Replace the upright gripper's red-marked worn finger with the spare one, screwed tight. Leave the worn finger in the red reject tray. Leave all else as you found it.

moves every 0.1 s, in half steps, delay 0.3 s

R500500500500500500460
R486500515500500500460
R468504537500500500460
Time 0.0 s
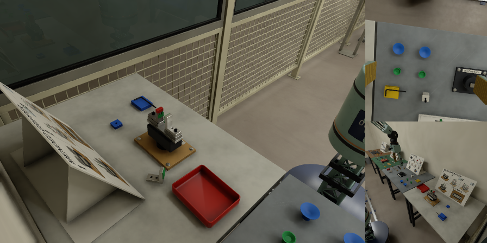C540 R604582321500600500567500426176e660426397

R447506563500500500460
R433508579500500500460
R424508592500500500460
R419510596502500502460
R417510598502500502460
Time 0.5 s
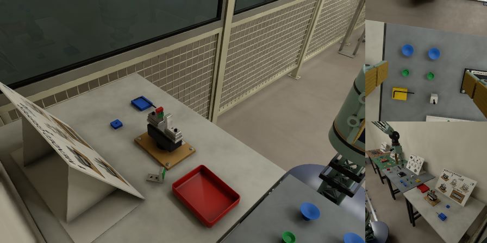C540 R596583330500600500567500426136e657426400

R417510598504500502460
R417510600504502502460
R419510598504500504460
R417510598504500504463
R417510598
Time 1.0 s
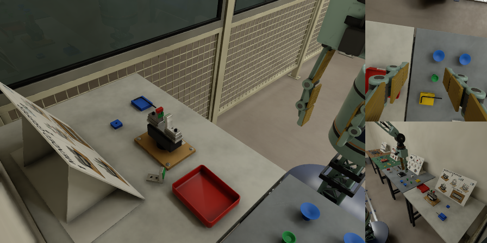C540 R574586356502600499567498426064e647426411

R417510596
R419510596
R417512598
R417510598
R417510598
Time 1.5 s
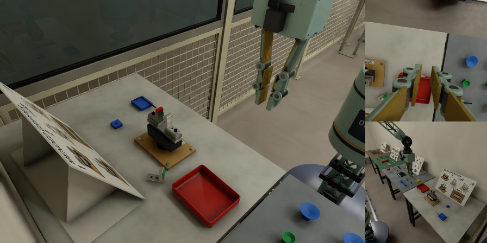C540 R554588380502600498567497426020e635428421

R417510598
R417510596
R420510592
R429510583
R442508568
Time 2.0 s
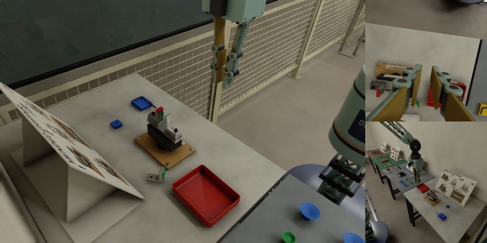C540 R529591409502600498567498426020e620433432

R463504542
R484502516
hold
hold
hold
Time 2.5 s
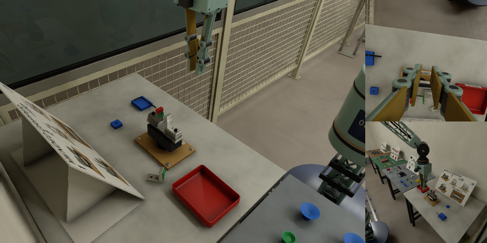C540 R514593427501600498567498426020e609440441

hold
R485510512500494500500
R467524527500486500500
R452542539500464500500
R447552543500440500500
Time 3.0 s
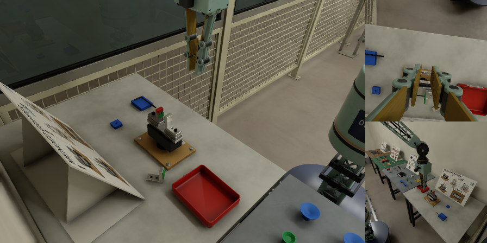C540 R514593426500600500568500426020e610439440

R443558546500428502500
R445562544502426502500
R447562543502426504500
R447564543502424504500
R449568543500424504500
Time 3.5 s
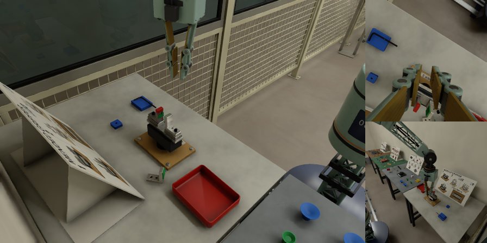C540 R502603436501600499591498458020e596449445

R449570543500424504500
R449570541502426504500
R452572539502428504500
R458572534502440504500
R471562525500462504500
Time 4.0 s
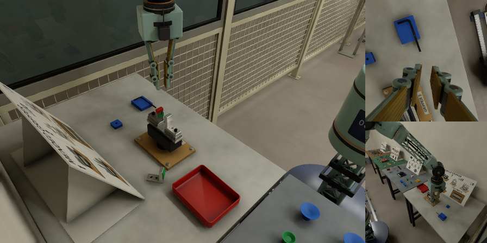C540 R487623449502600499594499535020e580464450

R483544512500484504500
R493520505
R498506502502500504500
hold
hold
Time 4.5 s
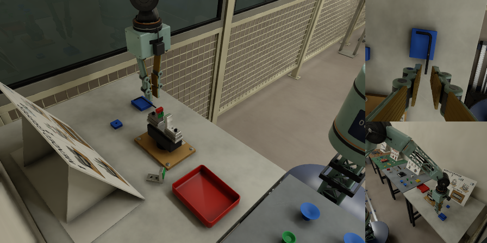C540 R479638455502600499574499567020e569478455

R502520498
R504538498
R502550498
R502546500
R502536500
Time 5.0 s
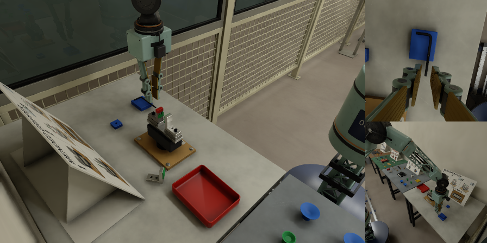C540 R479641455500600500574500567020e568479455

R500524500
R500510500
hold
hold
R500500500500500500480
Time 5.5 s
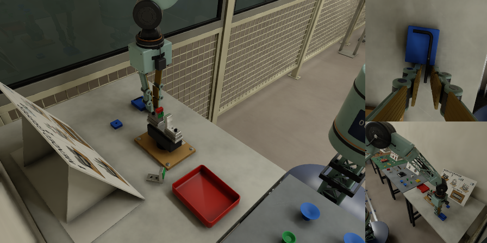C540 R479650455500600500574500567020e564484454

R500500500
hold
hold
hold
hold
hold
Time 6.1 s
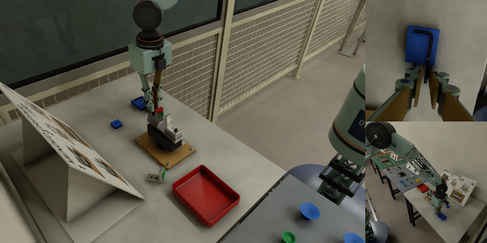C540 R479651455500600500574500567007e564485454

hold
R500476500500500504500
R500452500501506510500
R500442500500530518500
R498450500497554524500
R498460500493564525500
R500462500489566525500
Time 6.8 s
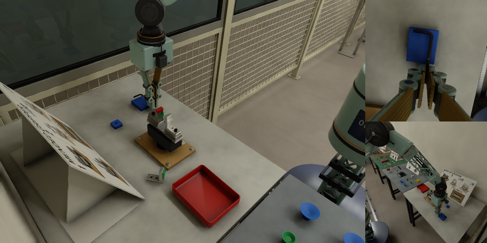C540 R479646455497600500575502566004e567480454

R498466500487560527500
R498466500485552529500
R498466500487534529500
R498470500493516527500
R498470498497504528500
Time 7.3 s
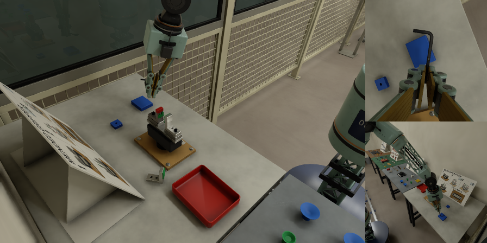C540 R479636455476597501595523520004e579465454

R498472496499500528500
R500474498497502528500
R498478496493508527500
R498480496481520526500
R498482496467534525500
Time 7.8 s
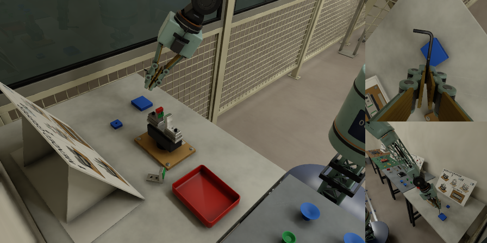C540 R478626455449586500586551498004e588456454

R499486494457540522500
R499488492451544521500
R499488494448544519500
R499490492444542518500
R501492492440540518500
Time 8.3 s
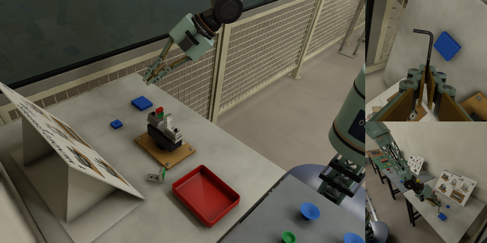C540 R478621454431572498568565466004e589455455

R501494492438540519500
R499494490434538519500
R499496488432534517500
R500498486430532517500
R501498486426530516500
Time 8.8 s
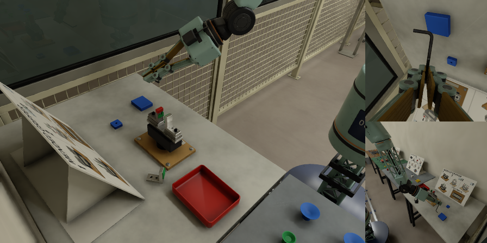C540 R478618452418557495533539414004e586458455

R500500484424528516500
R502500484424524516500
R500502482422520516500
R502504482420518514500
R502506480420514514500
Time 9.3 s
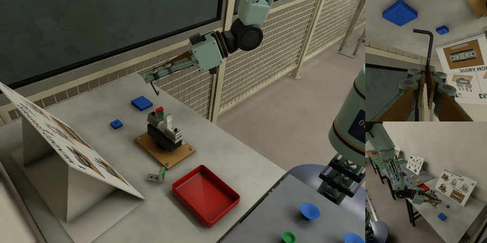C540 R478617448409540489501477403004e578467456

R502506478418512513500
R503508476416508513500
R503510474414504513500
R505512468426500514500
R506514462450496515500
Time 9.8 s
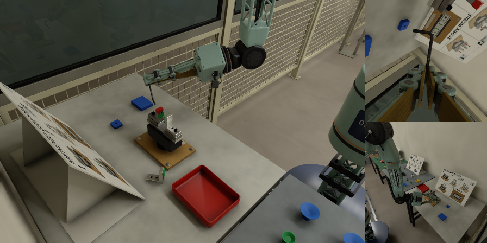C540 R479617443404521484491417446004e567481457

R505512468473496511500
R502508484489498507500
hold
hold
hold
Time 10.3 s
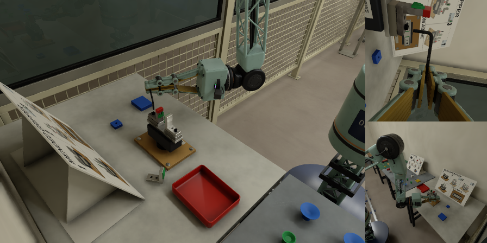C540 R481619435402502478499400499004e556500453

hold
R498506502
R498512502
R498512502
R500508500
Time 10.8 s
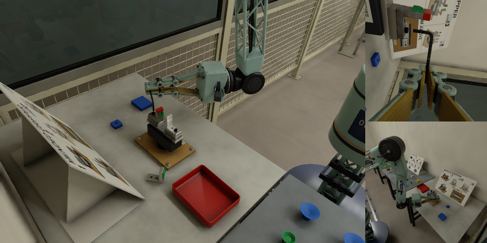C540 R481620435402500478500400500004e555502453

R500506500
R500506500
hold
hold
hold
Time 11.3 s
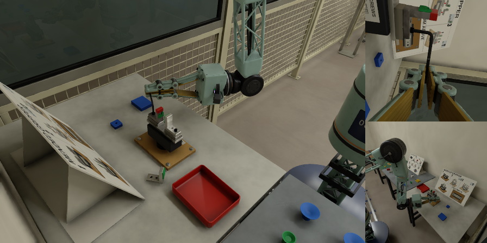C540 R480622435402500478500400500004e553504454

R494500499500490500500
R486504497500480500500
R480504496500472500500
R479502494500466500500
R481502494500468500500
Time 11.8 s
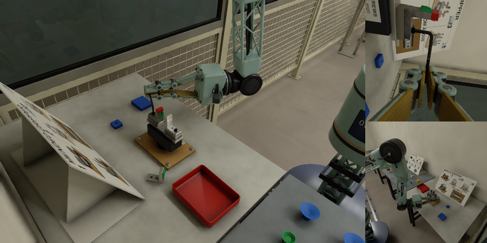C540 R479623435403500474500400500004e553505455

R479502494500472502500
R479500492502474502500
R479500490502474502500
R481500488502474502500
R481502486500474502500
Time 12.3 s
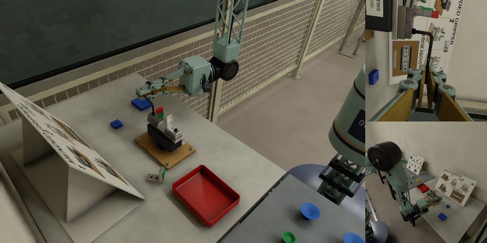C540 R474623433416500445499400501004e555505478

R482502484500474502500
R484500482500474502500
R484500482500474502500
R486502482500476502500
R491502489500488502500
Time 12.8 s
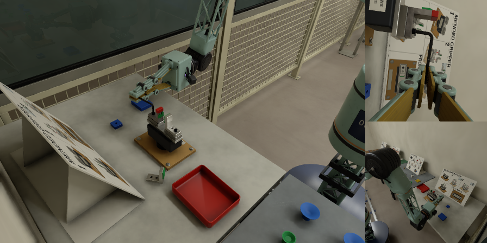C540 R469623429441500419499400500004e555510488

hold
hold
hold
R504500504500508500500
R507500511500520502500
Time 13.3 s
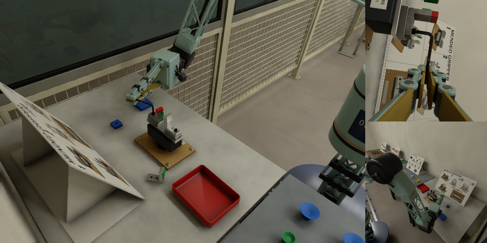C540 R467623426454500411500400500004e553516490

R505498509500518502500
R500496502
R498490500
R498482504504502502500
R486482515521510510500
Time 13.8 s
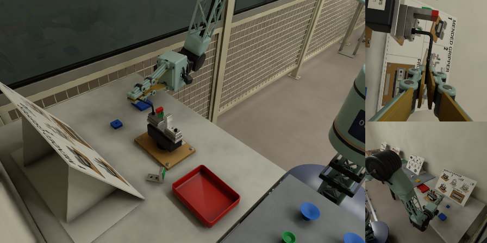C540 R468623427444499417500400501004e554512488

R474484521538514520500
R475490524555516530500
R482496520567518535500
R490496517571516536500
R492498517573512532500
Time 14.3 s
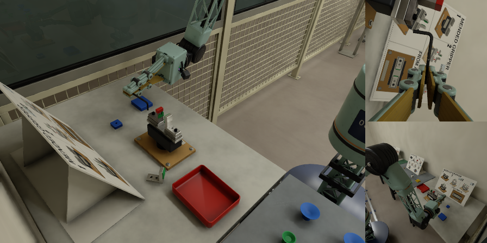C540 R464619431440507421512402482004e557505488

R494500517575508528500
R498502516576502524500
R498502516574500522500
R500502516572496520500
R504504515573494516500
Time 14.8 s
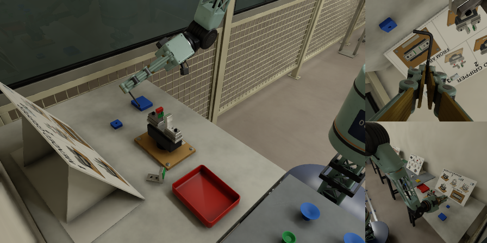C540 R461618436427530439537442427004e566486480

R506504517571492514500
R506504515571488510500
R506508515570484507500
R510506515568482503500
R510508515564482501500
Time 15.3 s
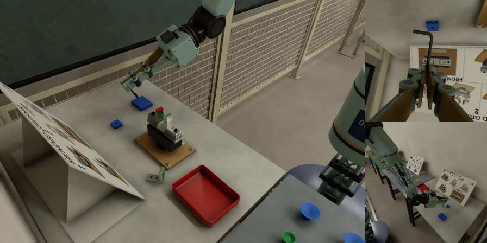C540 R462619440423549459549505413004e575472470

R511508513562480499500
R513508513561476496500
R513510513557474494500
R515510514551474489500
R515514512550476487500
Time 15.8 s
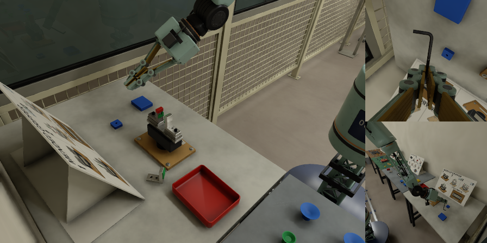C540 R464622445427565477564552443004e581463461

R517514514542480482500
R521518514533488477500
R522520516523498472500
R520520516517504470500
R518520516517504470500
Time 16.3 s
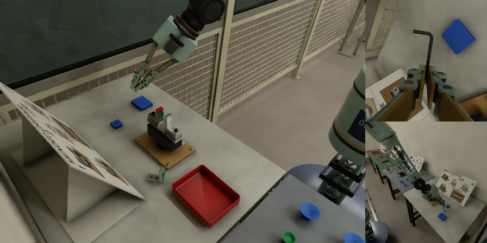C540 R468625448438578492578560484004e584460455

R518520516517502470500
R518522516520492468500
R519524512520476466500
R517522508518464468500
R513520505513458471500
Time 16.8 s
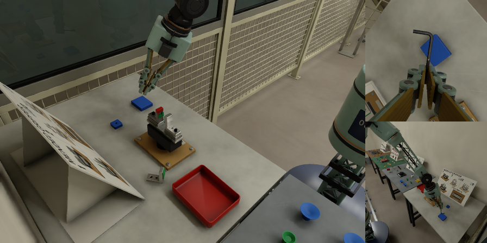C540 R474631452461592506592540493004e583461450

R510520505509456475500
R508520505505454474500
R508520503501450474500
R506522503495450475500
R506526503490450479500
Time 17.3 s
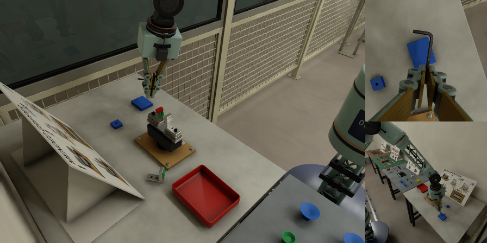C540 R477636455484598508594513532004e576469450

R502524502489460487500
R502512500492480495500
R500502500498496500500
R500498500
hold
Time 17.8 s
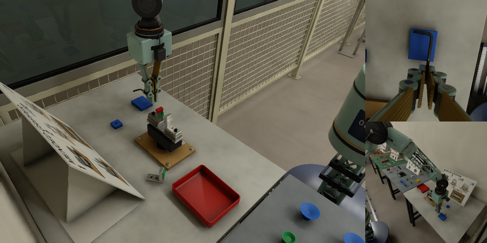C540 R479642455500600500574500568004e568479454

R500512502
R500536502
R500548502
R500538502
R500518502500500502514
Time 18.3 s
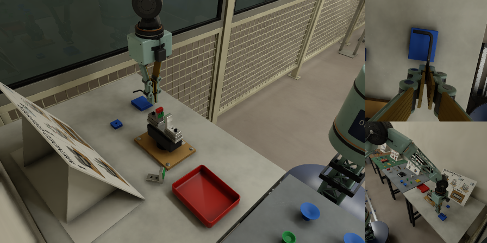C540 R479642455500600500574500568004e567480454

R500508500
hold
hold
hold
hold
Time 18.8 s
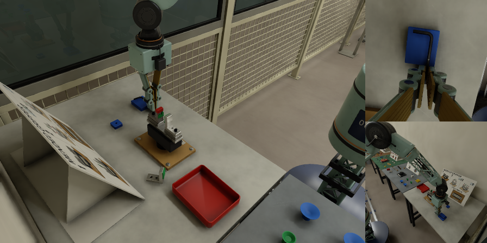C540 R479651456500600500574500568004e564485455

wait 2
R500476500
R500448496500500500493
R504422482
R504414464
R506418442
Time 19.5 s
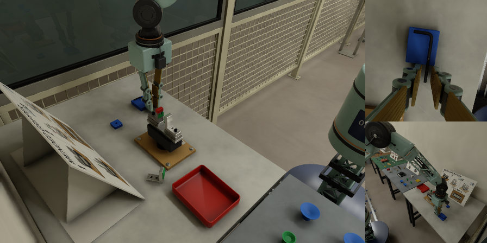C540 R479648455500600500574500568020e565484455

R508430424
R508444410
R508454404
R510464403
R510478405
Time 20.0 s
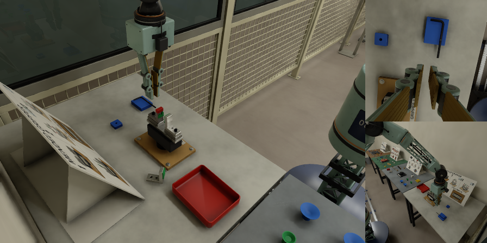C540 R480628444499600500574501568013e574471448

R508498422
R506514446
R503514474
hold
hold
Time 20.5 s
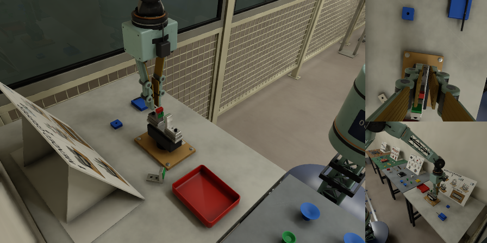C540 R483621418500600501574500568013e579468434

hold
R502510498
R503520494
R503520494
R503512494
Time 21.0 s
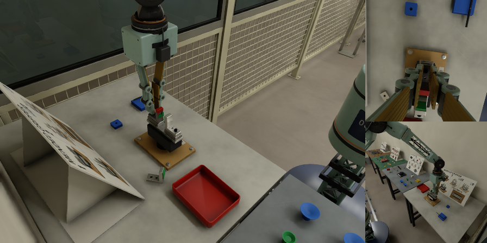C540 R483622416500600500574500568013e578469432

R499502494
R490500495
R479500512
R471500527
R481500528
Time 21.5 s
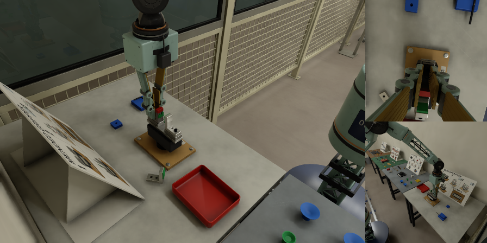C540 R483626414500600500574500568014e577470431

R502504518
R525502495
R531500475
R519500472
R498504482
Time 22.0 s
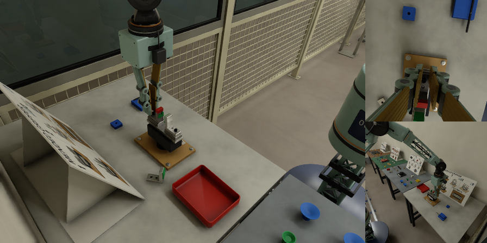C540 R481625419500600499574500568015e575472434

R477504506
R469502525
R481502530
R502502518
R525502495
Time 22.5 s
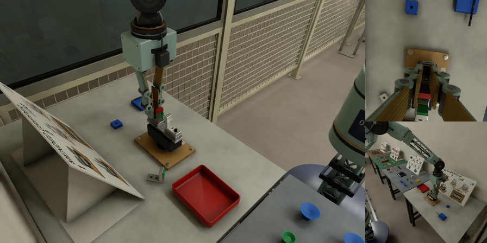C540 R483625415500600500574500568015e576471431

R531502475
R519502474
R498504482
R477502504
R469500525
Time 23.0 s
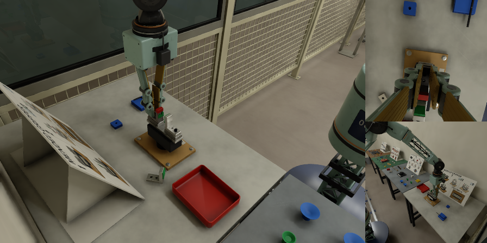C540 R484625416499600500574501567014e577470433

R481500530
R502500518
R525500495
R531500475
R519498472
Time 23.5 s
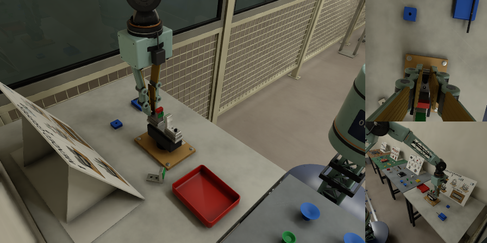C540 R480626419500600500574500568013e575472433

R498498482
R475500505
R469502525
R481502530
R502502518
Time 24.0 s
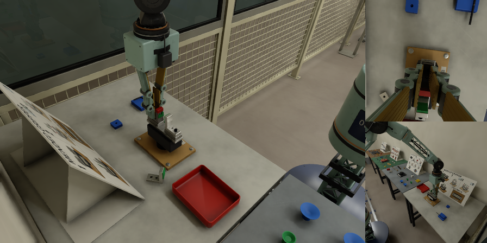C540 R484625415499600500574501568014e577470431

R523500494
R531500475
R519498472
R498500482
R477500506
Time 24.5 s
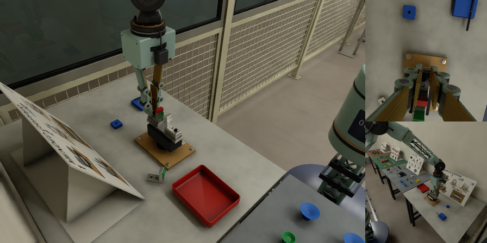C540 R482626418499600499574501567015e576471434

R467500525
R474500521
R485500506
hold
R496500498
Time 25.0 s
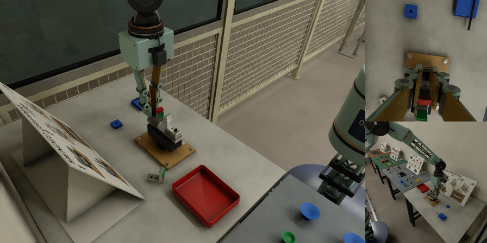C540 R480626418501600500574499568014e575472432

hold
R498500498500500502500
R504500504
R513500507
R525500495
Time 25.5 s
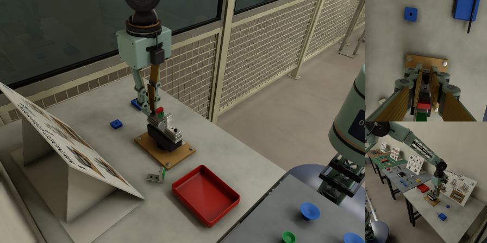C540 R480626419501600500573499568014e574473433

R531498475
R519500470
R498500482
R477502506
R469500525
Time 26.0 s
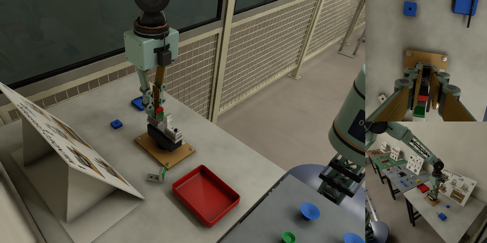C540 R484625416499600500574501568014e577469433

R481500530
R502500518
R525500495
R531500475
R519500472
